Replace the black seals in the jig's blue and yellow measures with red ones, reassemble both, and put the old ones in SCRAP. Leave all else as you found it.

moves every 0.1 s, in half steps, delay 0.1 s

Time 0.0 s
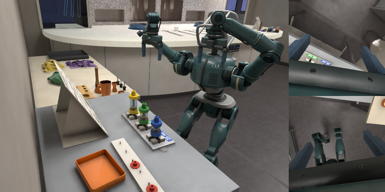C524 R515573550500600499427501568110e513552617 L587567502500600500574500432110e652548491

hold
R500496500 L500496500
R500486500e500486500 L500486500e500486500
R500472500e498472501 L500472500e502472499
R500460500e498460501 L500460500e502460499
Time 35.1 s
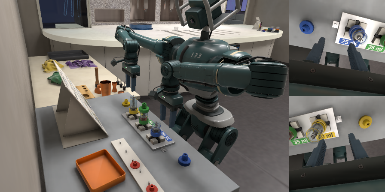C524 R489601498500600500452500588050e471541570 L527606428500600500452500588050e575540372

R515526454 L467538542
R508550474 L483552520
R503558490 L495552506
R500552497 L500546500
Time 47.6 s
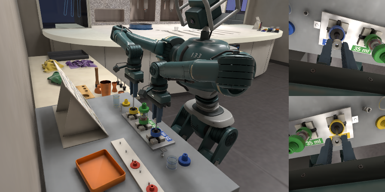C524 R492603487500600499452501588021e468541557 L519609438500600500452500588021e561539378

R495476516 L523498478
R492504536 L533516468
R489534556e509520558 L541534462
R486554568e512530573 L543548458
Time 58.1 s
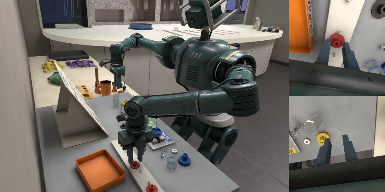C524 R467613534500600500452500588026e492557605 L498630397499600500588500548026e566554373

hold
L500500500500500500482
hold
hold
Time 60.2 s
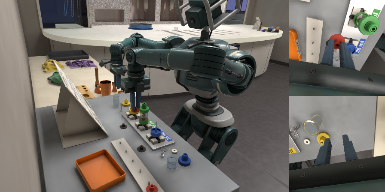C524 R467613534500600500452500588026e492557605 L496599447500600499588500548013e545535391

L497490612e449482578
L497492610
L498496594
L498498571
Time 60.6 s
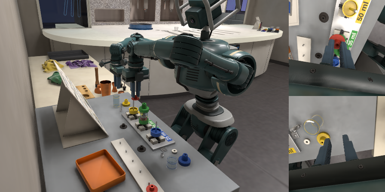C524 R467613534500600500452500588026e492557605 L496597471500600499588500548013e533532408

L499498538
hold
hold
hold
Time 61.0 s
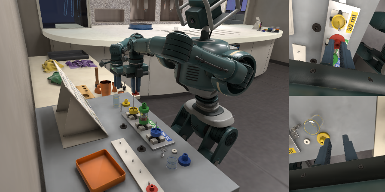C524 R467613534500600500452500588026e492557605 L495597481500600500588500548013e530532416

hold
hold
L494506512
L490512523
L488512527
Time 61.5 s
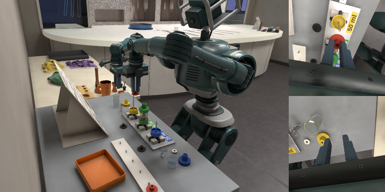C524 R467613534500600500452500588026e492557605 L495597482500600500588500548013e529532416

L490510520
L494506512
hold
hold
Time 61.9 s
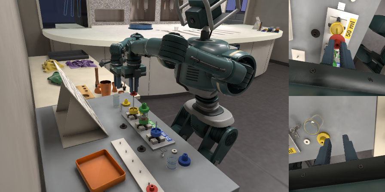C524 R467613534500600500452500588026e492557605 L493599486500600500588500548013e527534421

hold
L500506500
L502514499
L502526499
L500536500
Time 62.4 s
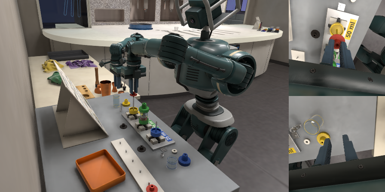C524 R467613534500600499452500588026e492557605 L493601486500600500588500548013e527534420

L500554500
L501568502
L500570500
L500560500
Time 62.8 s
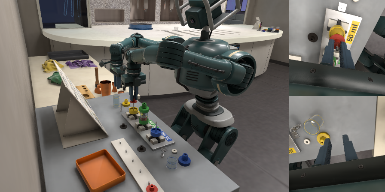C524 R467613534500600499452500588026e492557605 L493612486500600500588500548013e525540421

L500542500
L502526499
L500512500
hold
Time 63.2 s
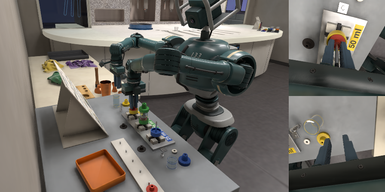C524 R467613534500600499452500588026e492557605 L493621486500600500588500548013e523545421

hold
hold
L502500499500500500514
L502500499500500500513
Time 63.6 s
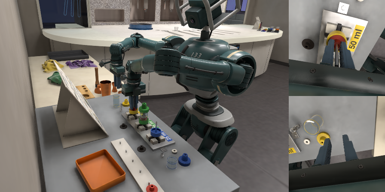C524 R467613534500600499452500588026e492557605 L493622486500600500588500548014e523545422

hold
hold
L499482498
L499452496
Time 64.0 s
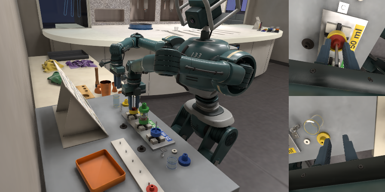C524 R467613534500600499452500588026e492557605 L493622486500600500588500548026e523545421

L503428480
L506420458e530452457
L508426431
L514444409
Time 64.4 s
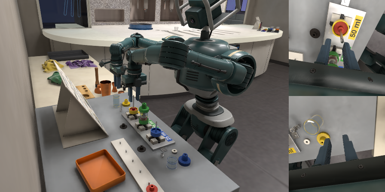C524 R467613534500600499452500588026e492557605 L494607480500600500588500548026e527538417

L518464397
L517480390
L518492387
L519502386
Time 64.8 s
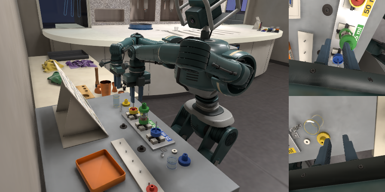C524 R467613534500600499452501588026e492557605 L497600457500600500588500548026e538534399

L519508388e570510430
L519512388e572510439
L519516388
L519522388
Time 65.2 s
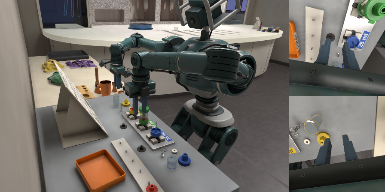C524 R467613534500600499452501588026e492557605 L502601433500600500588500548026e554536384

L519526388
L519526388
L518528391
L517532392e555524476
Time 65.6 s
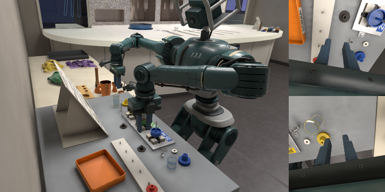C524 R467613534500600499452500588026e492557605 L506607410500600501588500548026e569542374

L517536392e551518482
L518538394
L519542396
R500500500502500499500 L519548398
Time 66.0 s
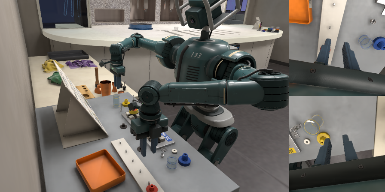C524 R467613534500600499452500588026e492557605 L510614387500600501588500548026e580547369

L514550412
L511548434
L507536462497500500500
L504518485
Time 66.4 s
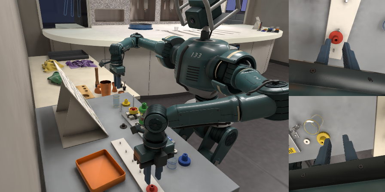C524 R467613534500600500452500588026e492557604 L513625370500600501588500548026e586553367

hold
L498498501500500500500
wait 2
L500500500
L500504500
L498520504
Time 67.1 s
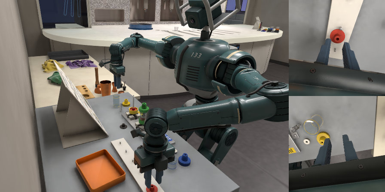C524 R467613534500600500452500588026e492557604 L513626369500600500588500548026e586554367

L496534508
L496528508
hold
hold
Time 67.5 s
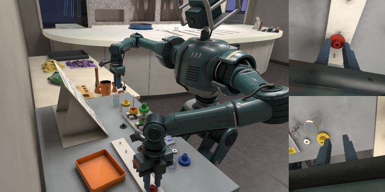C524 R467613534500600500452500588026e492557604 L512631371500600500588500548026e584556367

L502500499500500500482
hold
L500500500
hold
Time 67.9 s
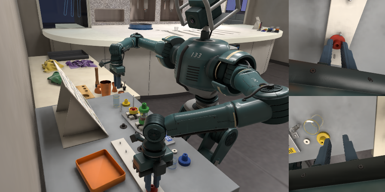C524 R467613534500600500452500588026e492557604 L512631371500600500588500548014e584556367

hold
hold
L500474500
L501450504
L502440523e508474501
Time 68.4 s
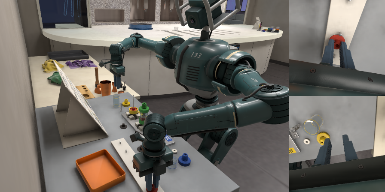C524 R467613534500600500452500588026e492557604 L512629371500600500588500548014e584555367

L505446546e507472502
L507452572
L508458594
L510462603
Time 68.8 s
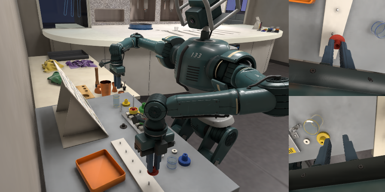C524 R467613534500600500452500588026e492557604 L513617380500600500588500548014e586550368

L511468604
L510472607
L510476607503500500500e462474513
L510478607e456468518
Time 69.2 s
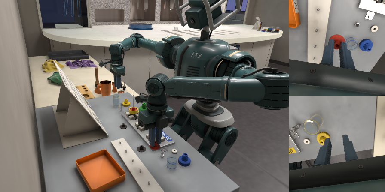C524 R467613534500600500452500588026e492557604 L515610402500600499588500548014e581546369

L510482607
L510488610
L511494604
L508504581
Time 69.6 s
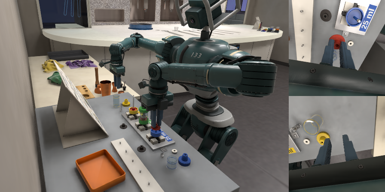C524 R467613534500600500452500588026e492557604 L517606425500600500588500548014e570540374

L505510554
L502510526
hold
L500500500
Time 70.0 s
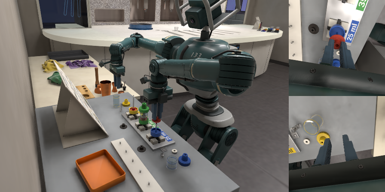C524 R467613534500600500452500588026e492557604 L519608438500600500588500548014e561539378

hold
L500500500
L502506499
L502514499
L502526499
